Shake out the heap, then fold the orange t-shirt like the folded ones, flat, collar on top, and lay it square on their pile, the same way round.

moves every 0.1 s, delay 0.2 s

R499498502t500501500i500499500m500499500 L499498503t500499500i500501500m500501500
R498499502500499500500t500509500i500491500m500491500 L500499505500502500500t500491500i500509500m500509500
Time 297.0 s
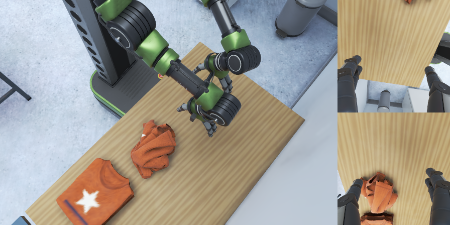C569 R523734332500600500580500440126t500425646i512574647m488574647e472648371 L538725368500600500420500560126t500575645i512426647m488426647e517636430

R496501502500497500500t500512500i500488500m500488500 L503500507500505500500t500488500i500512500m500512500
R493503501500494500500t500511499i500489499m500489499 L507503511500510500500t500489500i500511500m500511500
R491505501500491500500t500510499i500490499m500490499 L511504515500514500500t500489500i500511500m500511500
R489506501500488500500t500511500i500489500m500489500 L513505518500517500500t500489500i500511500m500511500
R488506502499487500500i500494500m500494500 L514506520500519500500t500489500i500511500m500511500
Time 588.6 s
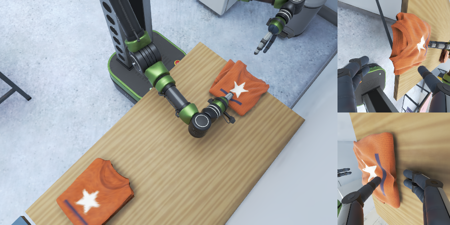C569 R559767363542579545447562442057t500458648i512533649m488533649e474729397 L601758424460576449447435445107t500563646i512439647m488438647e556735502

R495484502493499502500i500525496m500526496 L504503494498498501500
R495474507487499503500i500521496m500522496 L505505491497496501500
R496465512483498503500i500511498 L505506489495495502500
R498465517480497503500i500495501m500496501 L505507488495494503500
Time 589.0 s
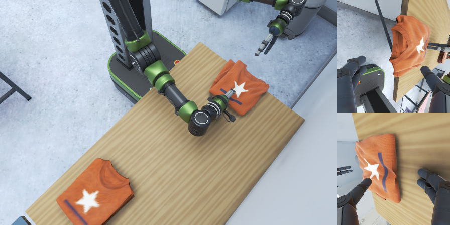C569 R557763362540582541446558439100t500444646i512561645m488561645e474729398 L603759422459574447449433446114t500566645i512435647m488434647e557734502

R501471521479496503500i500490503m500489503 L506507487495494504500
R506479526478495503500i500490503m500489503 L506508486495494505500
R511482530478495504500i500494501 L505509485495495505500
R515485535479494504500 L504509485495495505500
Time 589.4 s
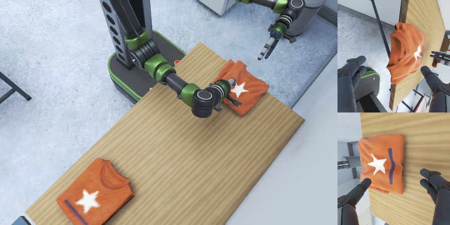C569 R557753367536591522446540425099t500444646i512560646m488560646e473733404 L605761418460570441455429446114t500566645i512435647m488434647e558733501

R517486538479493504500m500498500 L504508485495495505500
R519488541480492504500 L503507485495495505500
R520490542480491505500 L502507485496495505500
R521492541480491505500 L501508486497496505500
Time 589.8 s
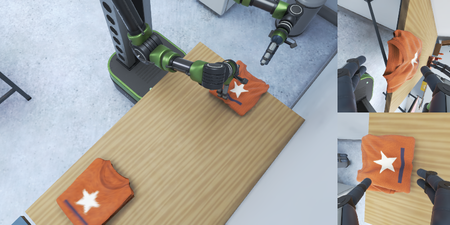C569 R562748378531595501451517415095t500444646i512555646m488556647e476735411 L606764412459564434463423448114t500566645i512435647m488434647e560732500

R520493540480491505500 L500508487497497504500
R518495538480492506500 L499507489498498503500
R516496536480492506500 L498506490498498502500
R513499532480492506500 L497506492
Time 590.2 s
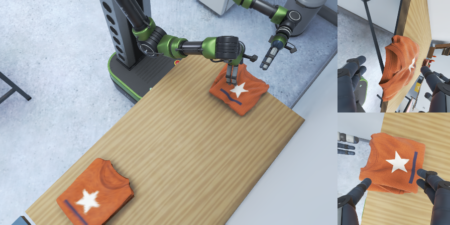C569 R569745391526595482460493409094t500444646i512555646m488555647e481735419 L607767408459559430469419450114t500566645i512435647m488434647e562730498

R510500529480492506500 L496506493
R508502527480492507500 L496505494
R507503526480492507500 L496504495
R507505524480493508500 L496504496
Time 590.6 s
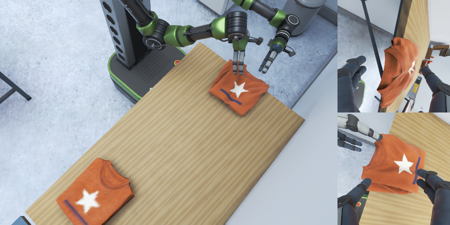C569 R574745401521590462469469410094t500444646i512555646m488555647e485734427 L606769405459557429471418451114t500566645i512435647m488434647e562729496

R506507524480493508500 L496504496
R506508523481493509500 L496504496
R505509523481493509500 L496504497
R505510522481493509500 L496504497
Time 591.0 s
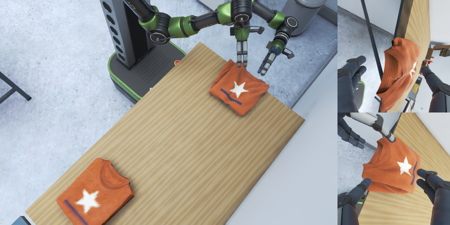C569 R576747409517581444481447418094t500444646i512555646m488555647e488734435 L605771403459557429471418451114t500566645i512435647m488434647e562729495

R505512522480494509500 L496504496
R505515522480494510500 L495505495
R504518521481494510500 L494505494
R503526518483495509500 L491506490
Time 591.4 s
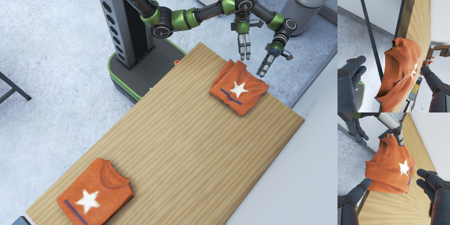C569 R579751416514568428494428431094t500444646i512555646m488555647e490733442 L605773402459557429471418451114t500566645i512435647m488434647e563728494

R503534514486496508500 L488507486
R501541502491498505500 L486507482
R500543490 L485505480
R499538475 L483502477
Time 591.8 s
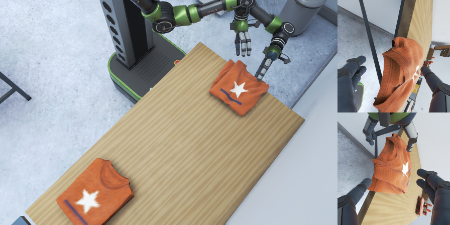C569 R580760421511554417505416446094t500444646i512555646m488555647e491733447 L602775398459557429471418451114t500566645i512435647m488434647e562728492

R499529465 L483501475
R500518464 L485499478
R500509469 L489499484
R500503480 L493499491
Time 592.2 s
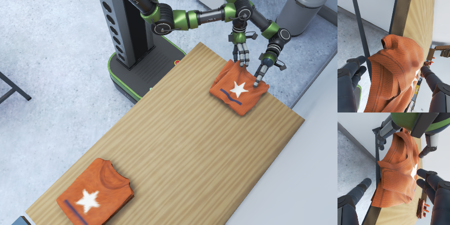C569 R580771415511553416507415448094t500444646i512555646m488555647e490733446 L597776392459557429471418451114t500566645i512435647m488434647e561727489

hold
hold
hold
hold
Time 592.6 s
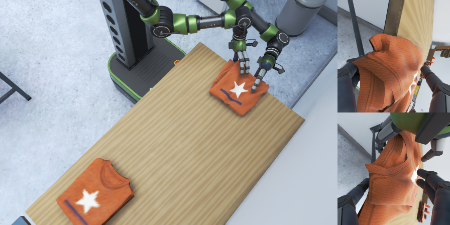C569 R581773407511553416507415448094t500444646i512555646m488555647e489734443 L595776387459557429471418451114t500566645i512435647m488434647e561726487

R499499502t500508500i500491500m500492500 L500499502t500491500i500508500m500507500
R500499504t500511500i500488500m500488500 L501498504t500488500i500511500m500511500
R500498505t500511500i500488500m500488500 L502497505t500488500i500511500m500511500
R501497505t500511500i500488500m500488500 L501496505t500488500i500511500m500511500
R501496505t500511500i500488500m500488500 L502495505t500488500i500511500m500511500
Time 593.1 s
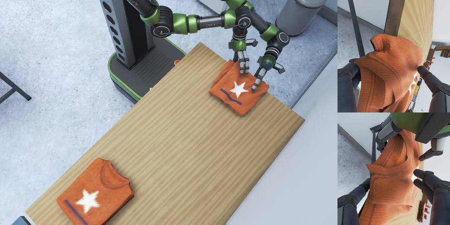C569 R581773407511553416507415448078t500452646i512546646m488547647e489734443 L595776388459557429471418451097t500557646i512443647m488442647e561726487

R501496505t500512500i500488500m500488500 L502495505t500488500i500511500m500511500
R501496505t500508500i500494500m500493500 L503494506t500488500i500512500m500511500
R501496505t500504499i500497500 L504494506t500488500i500512500m500511500
R501495505t500503500i500497500m500497500 L504494507t500488500i500512500m500512500
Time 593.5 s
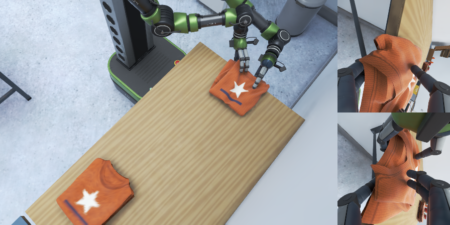C569 R582773409511553416507415448054t500463646i512534647m488535647e490733443 L596775389459557429471418451073t500544646i512455647m488454647e561727488

R501495505t500503500i500498500m500498500 L504495507t500495500i500510500m500512500
R501495505t500506499i500496499m500496499 L504495507t500496500i500505500m500506500
R500496504t500501500i500499500m500499500 L504495506i500501500m500501500
R500496504t500504499i500496499m500496499 L503495506t500486497i500510498m500509498
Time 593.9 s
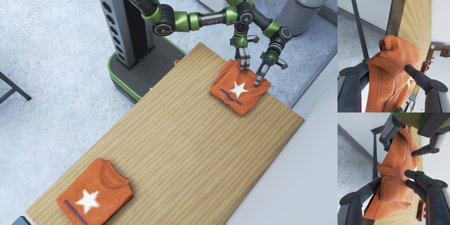C569 R582771411511553416507415448044t500469646i512530647m488530647e491733444 L598774392459557429471418451046t500532646i512469647m488469647e561728489

R500496504t500501500i500499500m500499500 L503495506t500476492i500518495m500518495
R500495503t500505499i500497500m500497500 L503494505t500478492i500518495m500518495
R499496503t500498501i500500501m500500501 L502494505t500489497i500510498m500510498
R498496502 L502495505t500500502i500502501m500502501
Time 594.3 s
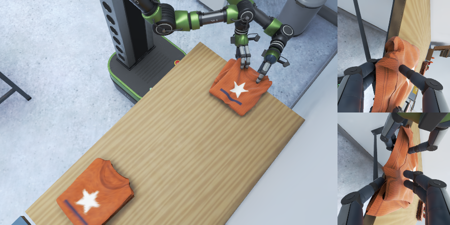C569 R583770412511553416507415448038t500473645i512528646m488528646e491732445 L600772394459557429471418451024t500519643i512478645m488477645e561728491

R498496501m500501500 L502495505t500503504i500499502m500499502
R497496500t500499500 L502495504t500503503m500498502
R497497499 L501494503t500503502i500499501
R497497498 L500495502
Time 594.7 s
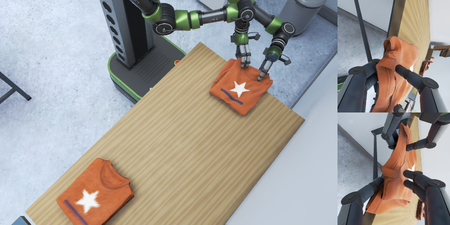C569 R583769413511553416507415448040t500471646i512528647m488528647e492732445 L601771395459557429471418451010t500512642i512485645m488485645e561728491

L499494502t500502501i500499501
R497498498 L498495500m500499500
R497498498 L496494498t500502501
R497498498 L495495496
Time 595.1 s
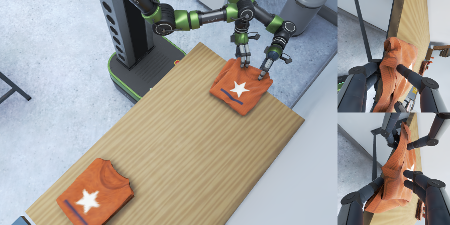C569 R582768412511553416507415448040t500471646i512528647m488528646e491732445 L601769396459557429471418451014t500514644i512484646m488483646e561729492

R497497498 Lm500499501
L496497497i500499500
R497498498 L496497497
hold
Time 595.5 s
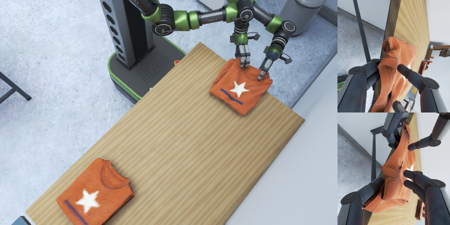C569 R582768412511553416507415448040t500471646i512528647m488528646e491733445 L601768395459557429471418450016t500516645i512483646m488482646e560729492

hold
hold
R499499500
hold
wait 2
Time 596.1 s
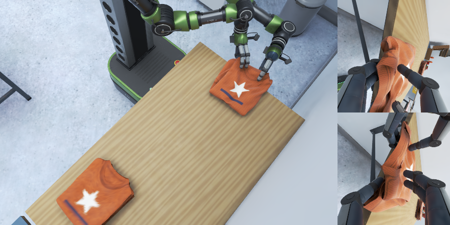C569 R581768411511553416507415448040t500471646i512528647m488528646e490733444 L600768395459557429471418451017t500516645i512482646m488481647e560729492

Rt500505500i500495500m500495500 Lt500497499i500503500m500503499
R498500501 Lt500492497i500507498m500507497
R497501501t500505500i500495500 L498500500t500487495i500511497m500511496
R497502501t500505500i500495500m500495500 Lt500488495i500510497m500510497
R497502501t500505500i500495500m500495500 L498500499t500490496i500508497m500508498
Rt500505500i500495500m500495500 L498500499i500508497
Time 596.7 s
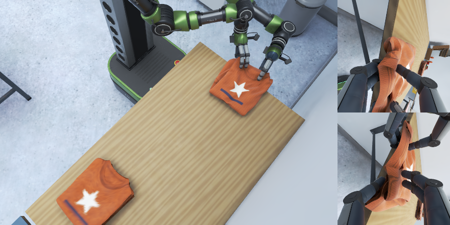C569 R581768411511553416507415448031t500475646i512523647m488524646e490733444 L600768395459557429471418451006t500510643i512488645m488487645e560729492

R497502501t500505500i500495500m500495500 Lm500507498
Rt500505500i500494500m500495500 L498500500i500509497m500508497
R497502501t500505500i500494500m500495500 L498500500
Rt500505500i500494500m500495500 L498501500
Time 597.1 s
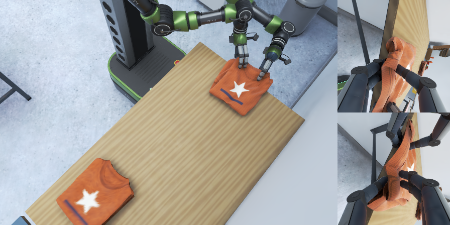C569 R581769412511553416507415448020t500481646i512518647m488518647e490733445 L600768394459557429471418451004t500509643i512488645m488488645e559729492

R497502500t500505500i500494500m500495500
R498502500t500506500i500494500m500495500 Lt500490495
R497502501t500506500i500494500m500495500 L499500499
Rt500506500i500493499m500494500
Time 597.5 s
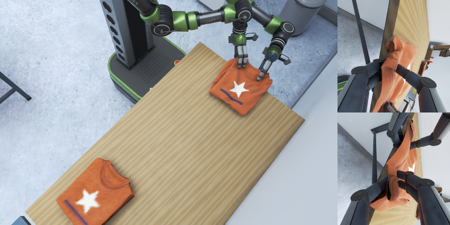C569 R580769412511553416507415448008t500487646i512512647m488513647e489734445 L599769394459557429471418451004t500509643i512488645m488489645e559729492

R498501501t500507499i500492498m500493499 L498500499
Rt500503498i500491498m500492498
Rt500505498i500494498m500495498
Rt500512495i500490496m500491496 L499499500
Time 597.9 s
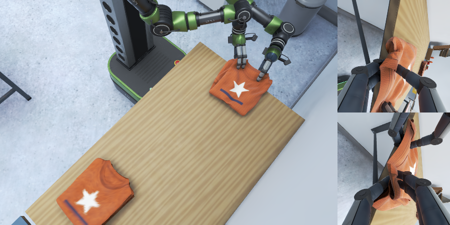C569 R580770412511553416507415448004t500489647i512510648m488512648e489734445 L599769394459557429471418451004t500509643i512488645m488489645e560729492

Rt500518492i500486493m500487494
Rt500521490i500483492m500484493
hold
Ri500483492m500484493
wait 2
R498494500501500499500 L498494500501500499500
R497488499503500498500 L498488499503500497500
R496481498505500495500 L497480498505500495500
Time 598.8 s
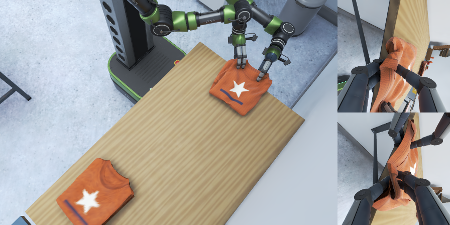C569 R580770412511553416507415448002t500490647i512509648m488510648e489734445 L599769394459557429471418451004t500509643i512488645m488489645e560729492

R496475497507500493500 L495474497507500493500
R495471496508500492500 L494471496509500492500
R494470495510500491500 L494469494510500491500t500490496
R493470493511500490500 L493470493511500490500
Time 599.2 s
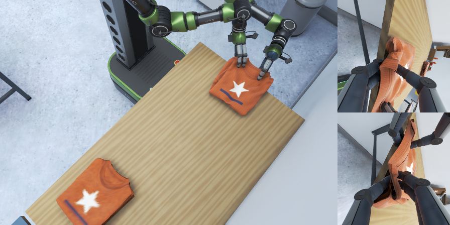C569 R579765412513556418503417444002t500490647i512509648m488510648e487735444 L599764394462562432468422447004t500509643i512488645m488489645e557731492

R491471492512500489500 L491470491512500489500
R490471491512500489500 L490470490512500489500
R489472490513500488500 L488471489513500488500
R489473489513500488500 L488472488513500488500
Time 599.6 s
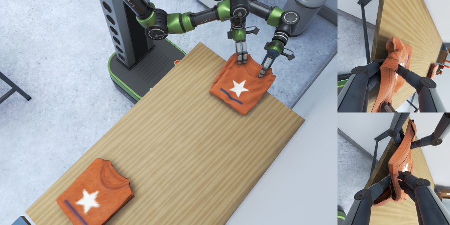C569 R578756410520564426494425434002t500490647i512508648m488510648e484737441 L597755392469574441459433438004t500509643i512488645m488488645e555731491

R488475488513500488500 L487474487513500488500
R487476487513500488500 L487475486513500488500
R486477487513500488500 L486477486513500488500t500490496
R486478486513500488500 L486477485513500488500
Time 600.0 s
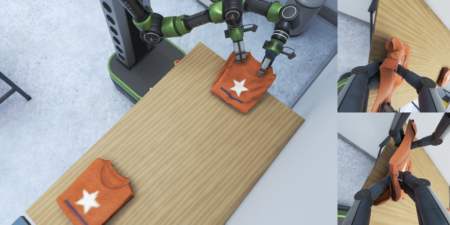C569 R575747406530571436485437423002t500490647i512508648m488510648e480738437 L594746388480586453451449429004t500509643i512488645m488488645e554730486

R485479486513500488500 L485479485513500488500
R485480485513500488500 L485479484513500488500m500509497
R485481485513500488500 L484481485514500488500
R485482485513500488500 L484481484514500488500t500490495i500510496
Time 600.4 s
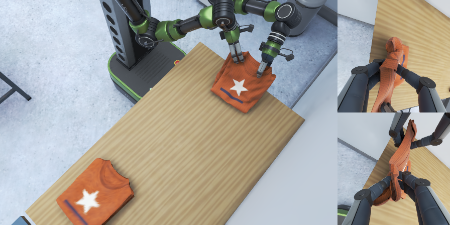C569 R570740402540575447477452415002t500490647i512508648m488510647e476740433 L590739383493594466445468423004t500509643i512488645m488488645e553726478

R485483485513500488500 L484483484513500488500
R486486487511500490500 L486486486511500490500
R489490490508500492500 L489490489509500492500
R493493494505500495500 L493493494
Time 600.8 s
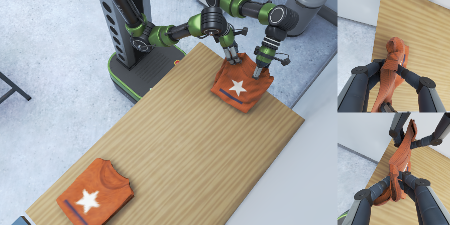C569 R566734397551576459472470409002t500490647i512508648m488509647e471741430 L585733378506598481442488419004t500508643i512488645m488488646e551720468

hold
hold
L500499501500500499500
hold
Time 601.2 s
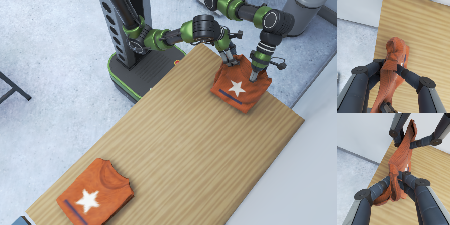C569 R563731394556575465470479407002t500490647i512508648m488509647e468742428 L582731375513599489442499419004t500508643i512487645m488488646e549716463

hold
hold
hold
R500498501 L499497501
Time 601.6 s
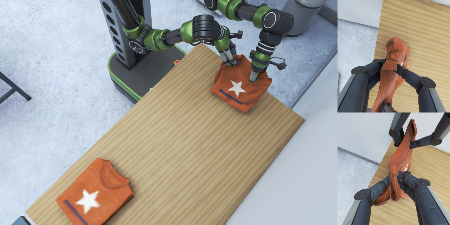C569 R563731394556575465470479407002t500490647i512508648m488509647e468742428 L582731375514598489442499419004t500508643i512487645m488488646e548716463

R500493501e501493500 L499492501e501493499
R499485501e501486500 L499485501e501485499
R499477501e501478499 L500477501e501477499
R499470502e503474498 L500470501e502472498
R499468502e504472498 L500468501e502471498
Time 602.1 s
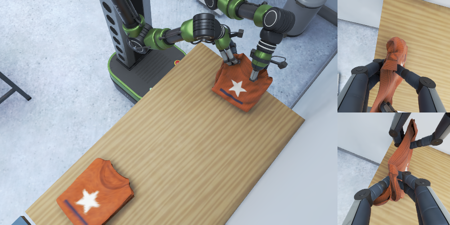C569 R563730394556575465470479407002t500490647i512508648m488509647e468740428 L582729375514599489442499419004t500508643i512487645m488488646e548715463

R500468501e504472498 L499468501e502471498
R500471501e502473499 L499471501e501472499
R499472501e501473499 L499472501e501472499
R499473501e500473500 L499473501e501472499
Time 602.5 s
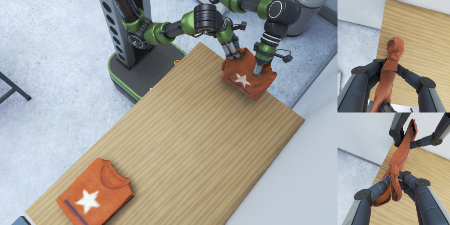C569 R563720394556575465470479407002t500490647i512508648m488509647e469731427 L582719376514598489442499419004t500508643i512487645m488488646e549706463

R499473501e500473500 L500473501e501472500
R499473501e500473500 L500473501e501472500
R499473501e500473500 L500473501e501472500
R499473501e501473500 L499472501e501472499
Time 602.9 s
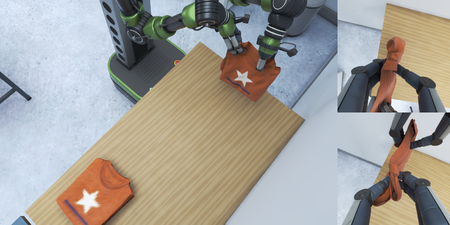C569 R563709394556575465470479407002t500490647i512508648m488509647e469722427 L582709375514598489442499419004t500508643i512487645m488488646e549697462

R499473501e501473500 L499473501e501472499
R499477501e499474501 L499477501e500474500
R499483501e497478502 L499483501e500478501
hold
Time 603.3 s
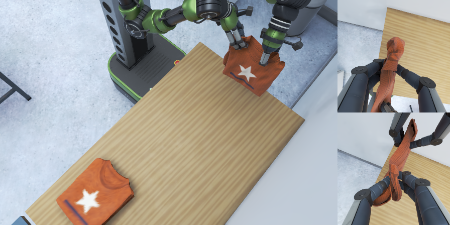C569 R563701394556575465470479407002t500490647i512508648m488509647e469713427 L582700375514599489442499419004t500508643i512487645m488488646e549688463

hold
hold
hold
hold
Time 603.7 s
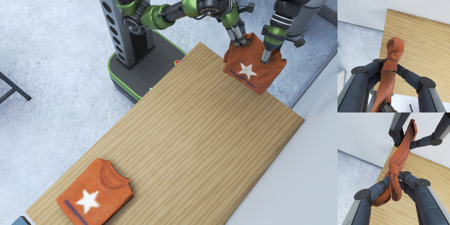C569 R563698394556575465470479407002t500490647i512508648m488509647e468708428 L582697376514599489442499419004t500508643i512487645m488488646e548683463

hold
hold
hold
L500499501
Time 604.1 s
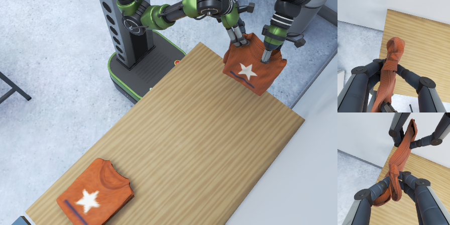C569 R563698394556575465470479407002t500490647i512508648m488509647e468708428 L582697375514599489442499419004t500508643i512487645m488488646e548683463

hold
hold
hold
hold
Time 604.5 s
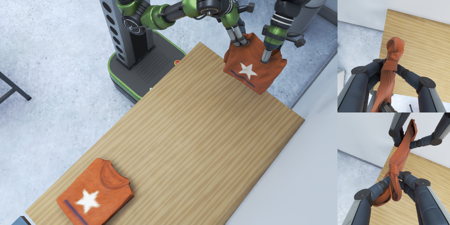C569 R563698394556575465470479407002t500490647i512508648m488509647e468708428 L582697375514599489442499419004t500508643i512487645m488488646e548683463

hold
hold
hold
hold
hold
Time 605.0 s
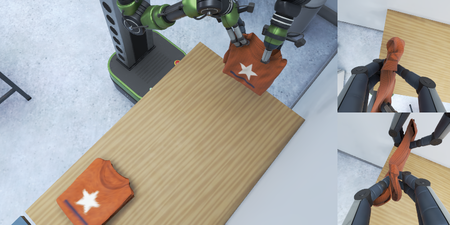C569 R563698394556575465470479407002t500490647i512508648m488509647e468708428 L582697375514598489442499419004t500508643i512487645m488488646e548683463

hold
hold
B500498500
B499493500
R499499501 B499487500
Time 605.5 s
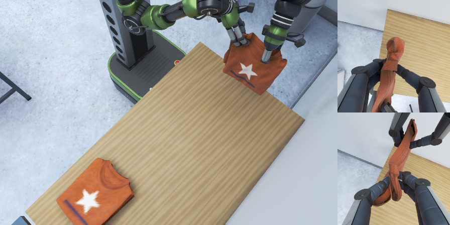C569 R563698394556575465470479407002t500490647i512508648m488509647e468708428 L582697375514598489442499419004t500508643i512487645m488488646e548683463

B498482500
B498477500
B497472500
B497467500
